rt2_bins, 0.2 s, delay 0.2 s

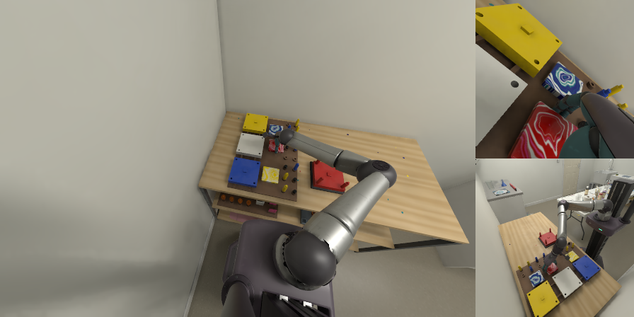R 656 61 25, 0 0 -100, 100 3 0, 86, tips 15 -5 124, 24 96 125, 6 96 125, -10 41 66, -22 39 60. Base. Camera 12 168 797, 54 12 -84, 21 -98 0

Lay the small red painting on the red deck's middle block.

0 128 128 128 128 128 128 72 128 128 128 128 128 128 128 128 128 128 128 126 128 128 128 128 128 128
